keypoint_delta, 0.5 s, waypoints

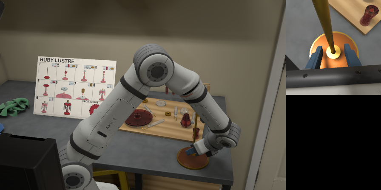R 189 738 871, -37 75 56, 83 -1 56, 47. Camera 1607, -1 49 87, 100 2 0

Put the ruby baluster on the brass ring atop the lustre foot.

R556448513509519467503519476
